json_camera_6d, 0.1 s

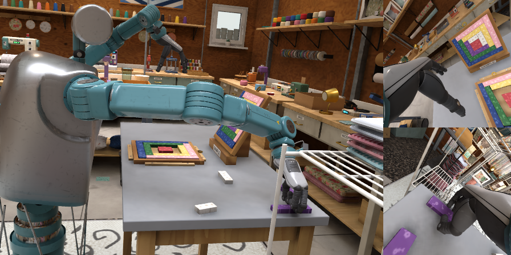R 268 222 938, -8 97 22, 17 23 -96, 12, tips 17 27 106, 18 64 107, 6 44 73. L -79 -231 1397, -8 97 23, -87 4 -48, 96, tips 15 12 123, 21 -106 124, 4 -106 125. Base. Camera 411, 8 -97 -23
{"right": {"position": [0.268, 0.222, 0.938], "rotation": [0.983, 0.038, 0.182, 0.168, 0.233, -0.958], "gripper": 0.012, "thumb": [0.017, 0.027, 0.106], "index": [0.018, 0.064, 0.107], "middle": [0.006, 0.044, 0.073]}, "left": {"position": [-0.079, -0.231, 1.397], "rotation": [0.479, 0.237, -0.845, -0.874, 0.039, -0.484], "gripper": 0.096, "thumb": [0.015, 0.012, 0.123], "index": [0.021, -0.106, 0.124], "middle": [0.004, -0.106, 0.125]}, "base": [0.000, 0.000, 0.000]}

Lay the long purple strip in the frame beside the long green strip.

{"right": {"position": [0.268, 0.222, 0.938], "rotation": [0.983, 0.038, 0.182, 0.168, 0.233, -0.958], "gripper": 0.000, "thumb": [0.017, 0.030, 0.105], "index": [0.018, 0.062, 0.106], "middle": [0.006, 0.044, 0.070]}, "left": {"position": [-0.079, -0.231, 1.397], "rotation": [0.479, 0.237, -0.845, -0.874, 0.039, -0.484], "gripper": 0.096, "thumb": [0.015, 0.012, 0.123], "index": [0.021, -0.106, 0.124], "middle": [0.004, -0.106, 0.125]}, "base": [0.000, 0.000, 0.000]}
